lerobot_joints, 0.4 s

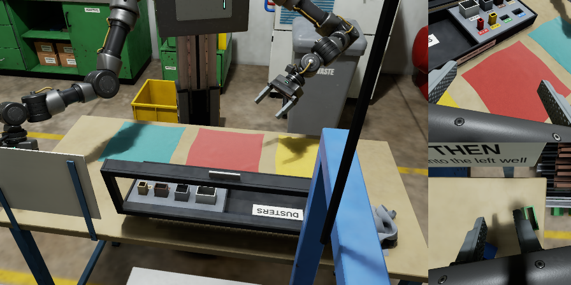R joints 35 18 56 64 -4 -83 -47, 545 -669 111, 42 -4 -91, -12 -99 -1, 36. L joints 30 53 -43 119 -48 -6 56, 457 167 219, 28 -77 -57, -94 -34 0, 110. Torso joints 937. Base. Camera 1502 -243 884, -79 16 -60, 20 98 0
{"right_j1.pos": 34.6, "right_j2.pos": 18.5, "right_j3.pos": 56.0, "right_j4.pos": 64.3, "right_j5.pos": -4.5, "right_j6.pos": -83.2, "right_j7.pos": -47.3, "right_grip.pos": 33, "left_j1.pos": 29.7, "left_j2.pos": 52.8, "left_j3.pos": -43.3, "left_j4.pos": 118.6, "left_j5.pos": -47.9, "left_j6.pos": -5.7, "left_j7.pos": 56.1, "left_grip.pos": 100, "t1.pos": 937.1, "forward.pos": 0.0, "left.pos": 0.0, "turn_left.pos": 0.0}

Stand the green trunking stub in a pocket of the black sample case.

{"right_j1.pos": 36.5, "right_j2.pos": 25.6, "right_j3.pos": 58.4, "right_j4.pos": 50.4, "right_j5.pos": -6.7, "right_j6.pos": -76.4, "right_j7.pos": -50.3, "right_grip.pos": 33, "left_j1.pos": 29.7, "left_j2.pos": 52.9, "left_j3.pos": -43.3, "left_j4.pos": 118.4, "left_j5.pos": -47.9, "left_j6.pos": -5.5, "left_j7.pos": 56.0, "left_grip.pos": 100, "t1.pos": 937.0, "forward.pos": 0.0, "left.pos": 0.0, "turn_left.pos": 0.0}
